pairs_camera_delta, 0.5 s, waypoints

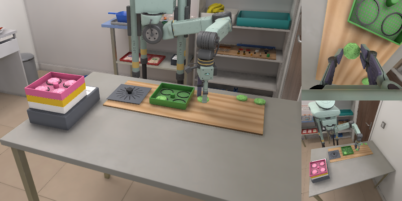R 228 -20 1218, 3 88 48, -2 -48 88, 49. Base. Camera 656, -2 -87 -49

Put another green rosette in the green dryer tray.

position x=-98 y=-25 z=+31 rotation rx=+0.0 ry=-17.4 rz=-9.4 grip=-2 | base forward=+0 left=+0 turn_left=+0.0
